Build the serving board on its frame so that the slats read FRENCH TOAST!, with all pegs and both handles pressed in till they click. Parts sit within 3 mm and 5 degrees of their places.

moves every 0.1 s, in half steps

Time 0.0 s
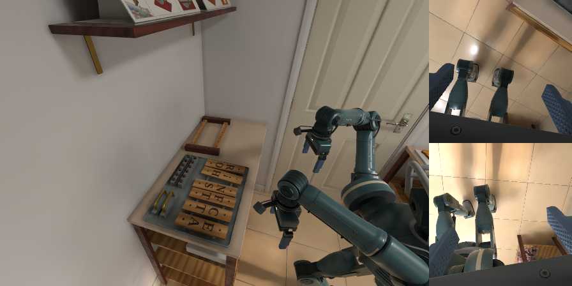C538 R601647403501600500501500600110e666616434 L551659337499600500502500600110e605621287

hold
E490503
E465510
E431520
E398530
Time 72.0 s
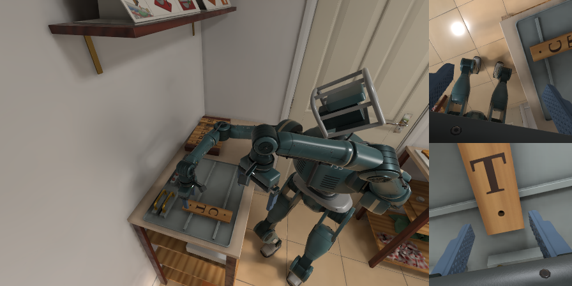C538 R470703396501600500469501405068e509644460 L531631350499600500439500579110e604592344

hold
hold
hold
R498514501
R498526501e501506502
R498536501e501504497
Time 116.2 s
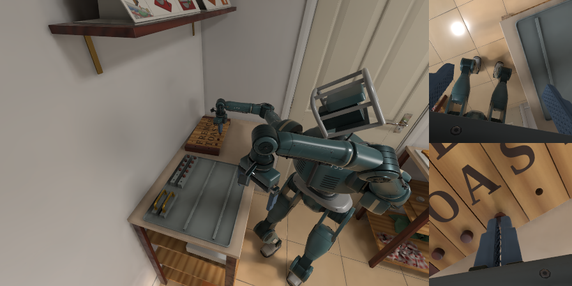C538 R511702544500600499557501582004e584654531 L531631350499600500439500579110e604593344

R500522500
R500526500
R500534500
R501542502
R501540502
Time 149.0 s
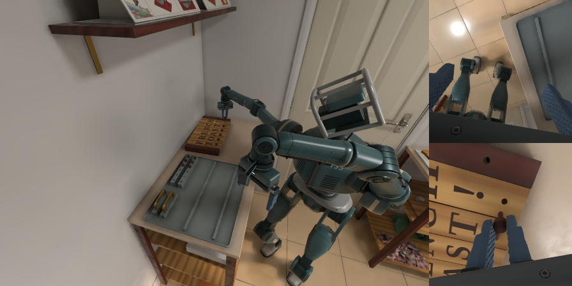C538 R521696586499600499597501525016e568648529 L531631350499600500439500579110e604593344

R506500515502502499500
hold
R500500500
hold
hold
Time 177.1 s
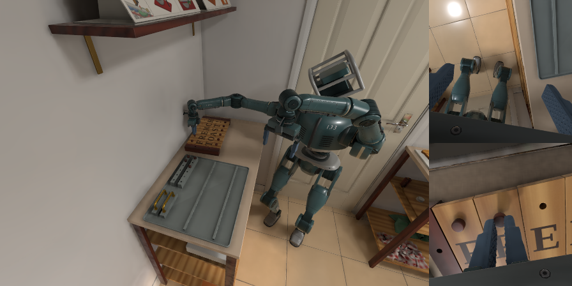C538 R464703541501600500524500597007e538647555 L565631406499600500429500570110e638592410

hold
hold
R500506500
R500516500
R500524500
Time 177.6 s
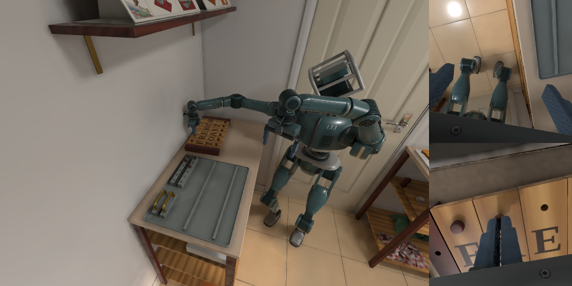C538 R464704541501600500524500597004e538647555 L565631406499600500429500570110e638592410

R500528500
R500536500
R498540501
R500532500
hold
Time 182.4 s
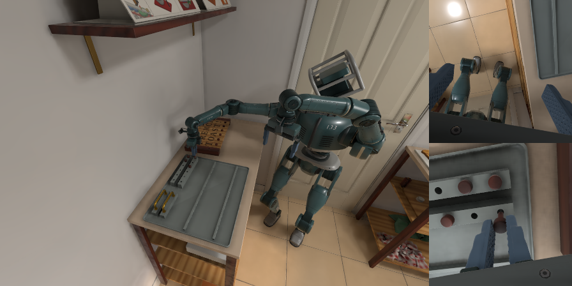C538 R469699481499600499524501597016e528644528 L565631406499600500429500570110e638593410

R498474565
R497488591499504498500
R498496603
R499502607500504500500
R498502610
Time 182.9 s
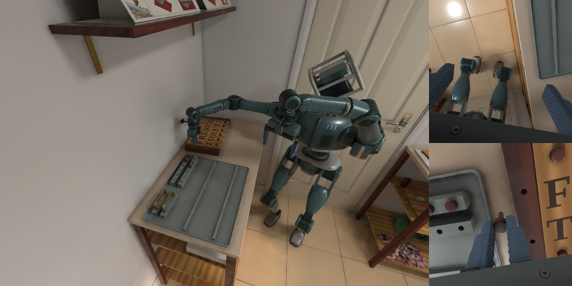C538 R469695503500600499526501596016e532644544 L565631406499600500429500570110e638593410

R498500610500502500500
R498500610500504500500
R498502610502504499500
R500502609502504499500
R500502609
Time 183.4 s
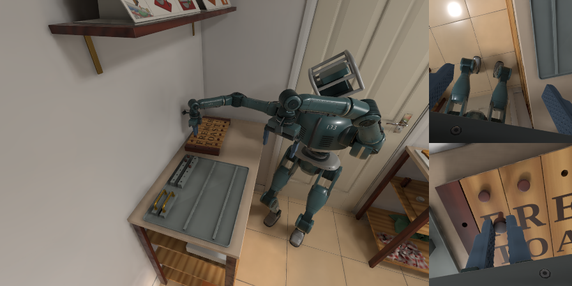C538 R468696531500600500529500596016e539645557 L565631406499600500429500570110e638593410

R499500607500504500500
R498500592
R499500577
R498502552
R499502532502502499500
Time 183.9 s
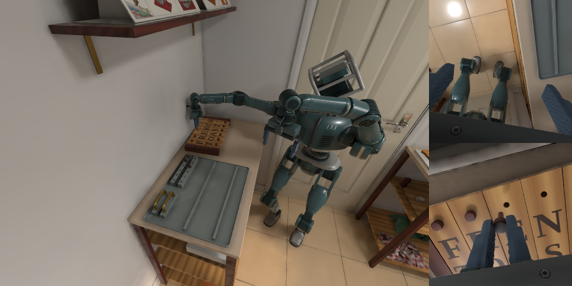C538 R468696553500600499531501595016e542646562 L565631406499600500429500570110e638593410

R499500515
hold
hold
hold
R501512497499500503500
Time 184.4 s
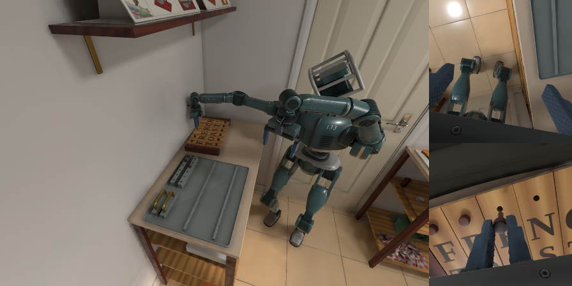C538 R468696555500600500532500595016e542646562 L565631406499600500429500570110e638593410

R502524495
R501528497
R499526498
R500522500
R500518500
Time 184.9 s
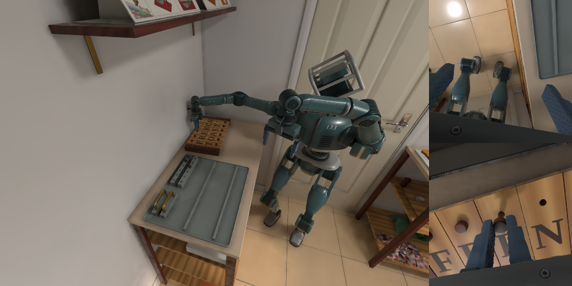C538 R468702555499600500532501595016e543647564 L565631406499600500429500570110e638593410

R500516500
R500516500
R500514500
R500516500
R500514500
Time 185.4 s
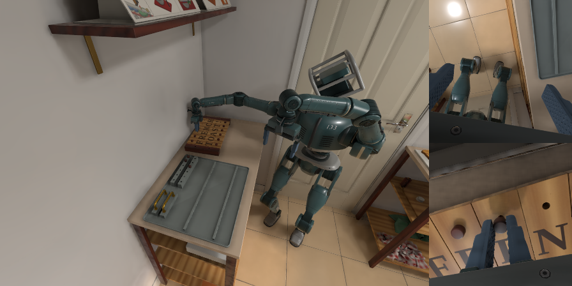C538 R468706555499600500532501595016e543647564 L565631406499600500429500570110e638592410

hold
hold
hold
R500506500500500500510
R500506500500500500509
hold
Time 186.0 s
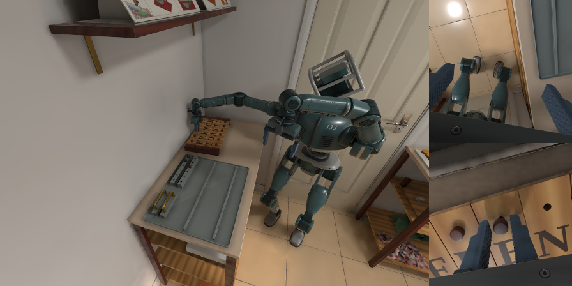C538 R468707555499600500532501595025e543647564 L565631406499600500429500570110e638593410

R500498500
R500490500
R499478498
R499476498500500500495
R500486500499500498500
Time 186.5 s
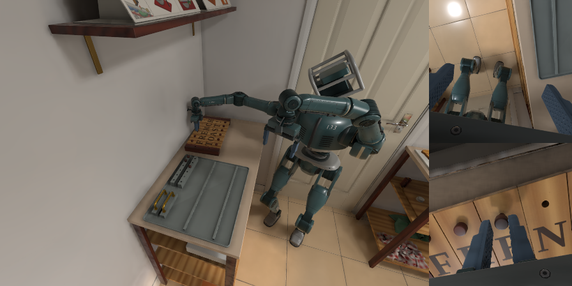C538 R468704555499600500532501595021e543647564 L565631406499600500429500570110e638593410

R501496502
hold
hold
R500500500500500500487
hold
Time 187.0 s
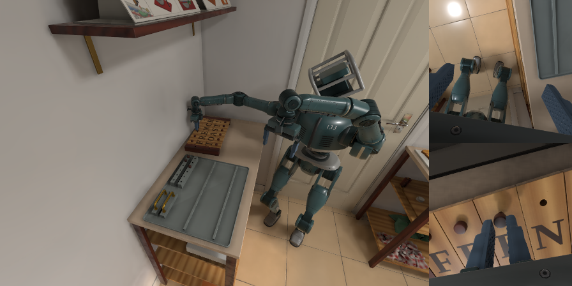C538 R468702555500600499532501595011e543647563 L565631406499600500429500570110e638593410

hold
hold
R499502498
R499510498
R500520500
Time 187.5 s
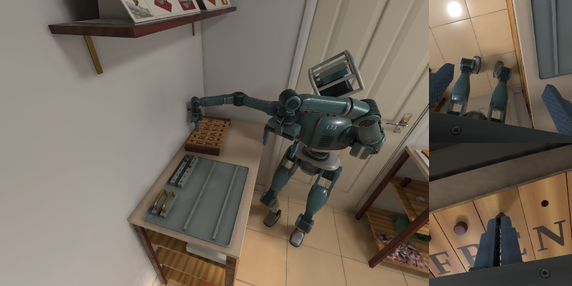C538 R468704555500600499532501595004e543647563 L565631406499600500429500570110e638593410

R501526502
R500532500
R500540500
R500538500
hold
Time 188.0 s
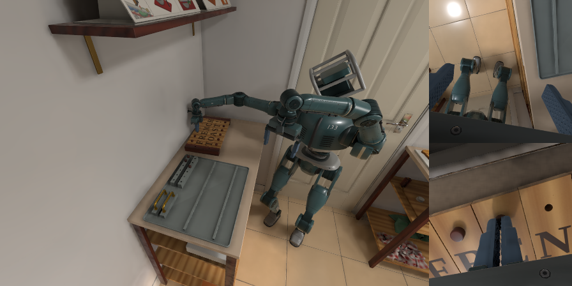C538 R468707555498600499532501595004e543647563 L566631406499600500429499570110e638592410

hold
hold
hold
R501506502
R500482494501498497525
R494470462
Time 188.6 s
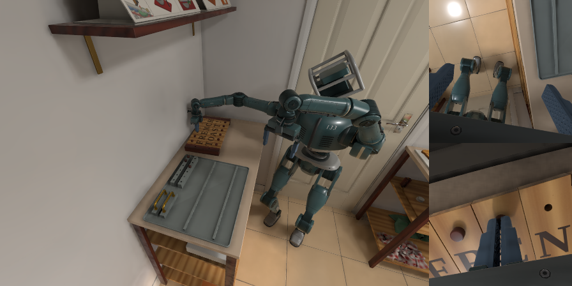C538 R468706554500600500531500595007e543648563 L564631406500600500429500570110e638593410

R491470424500498504500
R486484399503498507500e482488475 Le499498498
R480496390503498507500
R479498386501496508500
R484500387501496508500
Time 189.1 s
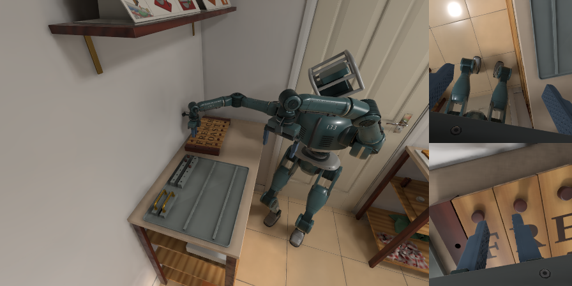C538 R465702533495600501530500595029e538645555 L565631406499600500429500570110e638593410

R483498385503496507500
R481498385503498507500
R481500385501498508500
R483500387501496508500
R483498385501496508500
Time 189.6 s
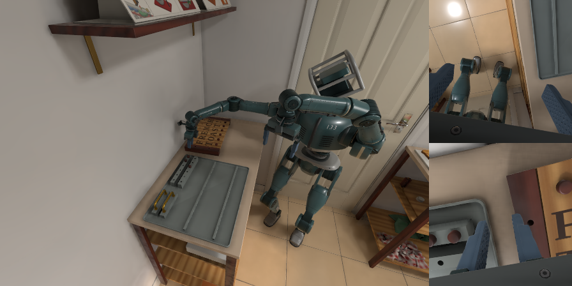C538 R460702500487599503526500596029e530645538 L565631406499600500429500570110e638592410

R482498387503498507500
R485500401502498506500
R488500415500498506500
R491500441500498504500
R495500463501498504500
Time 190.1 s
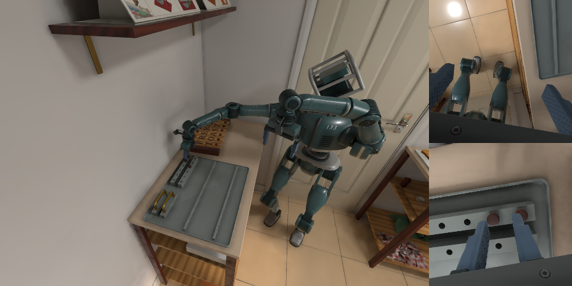C538 R456702476482598504525500597029e527645517 L565631406499600500429500570110e638592410

R496500484
hold
hold
R500500500
hold
R498508501
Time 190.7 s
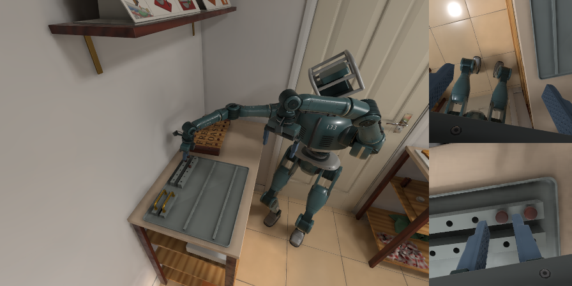C538 R456702474481598505524500597029e527645515 L565631406499600500429500570110e638592410

R498518501
R499526503
R499528503
R498524501
R499518498
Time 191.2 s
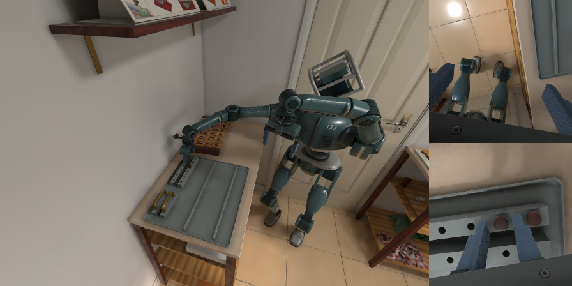C538 R455708474481598505524500597029e527648514 L565631406499600500429500570110e638592410

hold
hold
R500500500
R500500500500500500471
hold
hold
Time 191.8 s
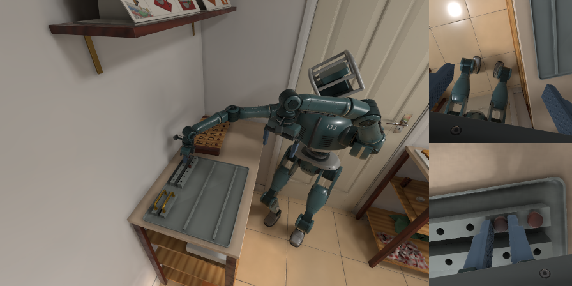C538 R455709474481598505524500597019e527648514 L565631406499600500429500570110e638592410

hold
hold
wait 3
R500478500
R501456502
R501444502
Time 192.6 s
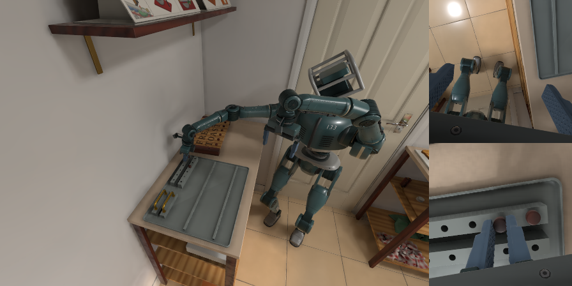C538 R455704474481598505524500597016e527646515 L565631406499600500429500570110e638592410

R500448506
R506460532
R510476562499502498500
R514488589
R518496600e515494599
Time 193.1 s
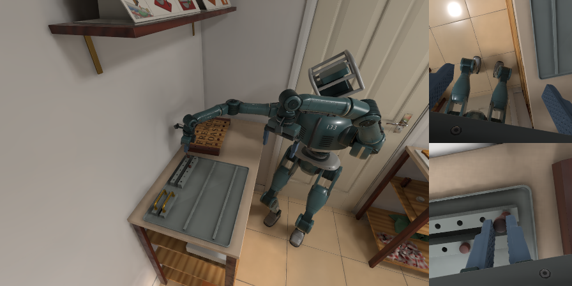C538 R457695486482598504525500597016e528643527 L565631406499600500429500570110e638592410

R520500606500502500500
R518502606
R519502608
R518502606
R518502606500502500500
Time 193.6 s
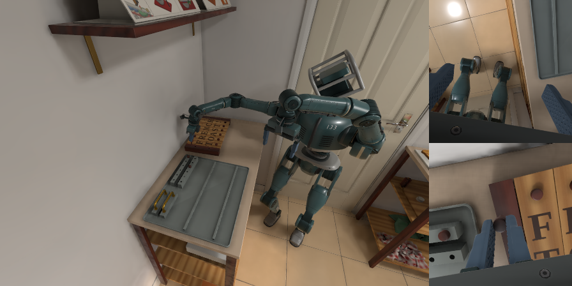C538 R462695513481598504526501597016e536644551 L565631406499600500429500570110e638592410

R517500604
R517500604500502500500
R518502606
R518502606502502499500
R518502606
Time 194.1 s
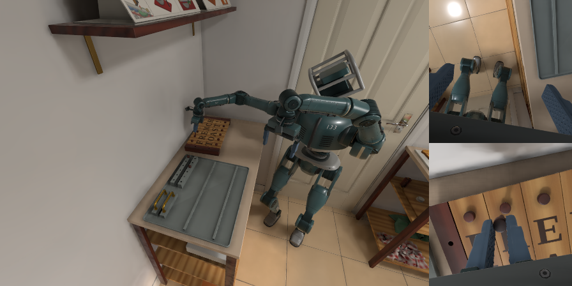C538 R467696541481598504527501596016e546647567 L565631406499600500429500570110e638592410

R518502606500502500500
R519500602500502500500
R516500590e530514523
R513502576
R508502550500502500500
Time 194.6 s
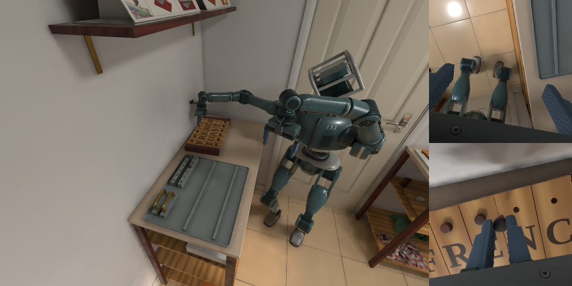C538 R471696565481598505528501596016e555650576 L565631406499600500429500570110e638593410

R506500532
R502500512
R501500504
hold
hold
R500510500
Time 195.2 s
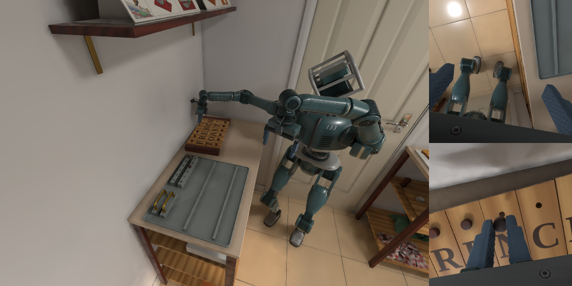C538 R472696570481598505529501596016e556650577 L565631406499600500429500570110e638593410

R502520499
R502526499
R500526500
R500522500
R499516498
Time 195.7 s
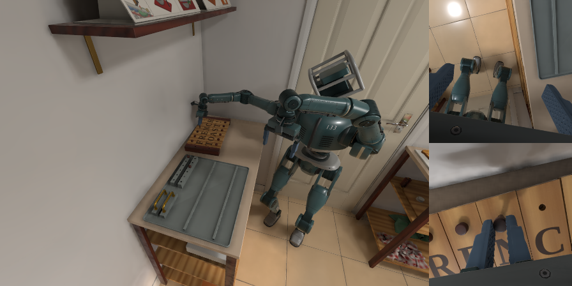C538 R472701569481598505529501596016e557650577 L565631406499600500429500570110e638593410

R500516500
R500516500
R500516500
R500516500
R500514500
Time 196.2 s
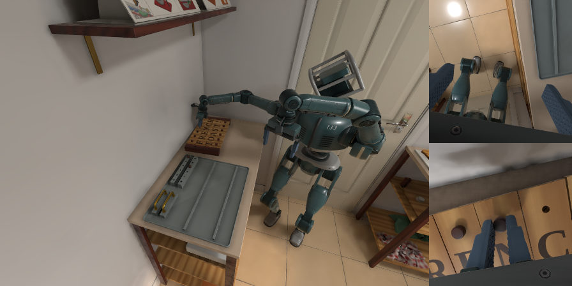C538 R472705569481598505529501596016e557650577 L565631406499600500429500570110e638593410

hold
hold
hold
R500506500500500500510
hold
hold
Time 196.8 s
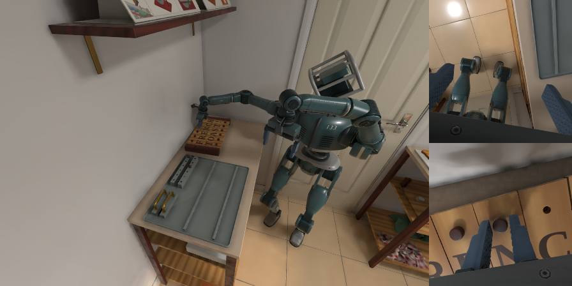C538 R472706569481598505529500596026e557650577 L565631406499600500429500570110e638593410

hold
R500490500
R500476500
R498474501499500498494
R494484502
